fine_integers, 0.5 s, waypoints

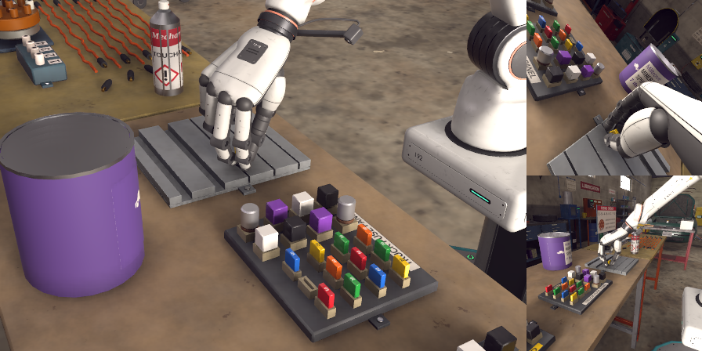R 570 -56 25, 9 -7 -99, 90 43 5, 4, tips 22 54 177, 34 78 178, 9 79 178, -14 57 93, -31 55 84. Base. Camera 1001 733 532, -43 -74 -52, -87 50 2
57025,-5637,2477,16190,25633,-141,399,2154,5359,17688,3356,7831,17765,876,7945,17837,-1390,5750,9319,-3054,5525,8424,0,0,0

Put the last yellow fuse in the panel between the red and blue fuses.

57024,-5637,2476,16191,25632,-140,0,2156,5676,17613,3356,7431,17865,866,7593,17775,-1391,5674,9385,-3022,5519,8453,-4,-3,0
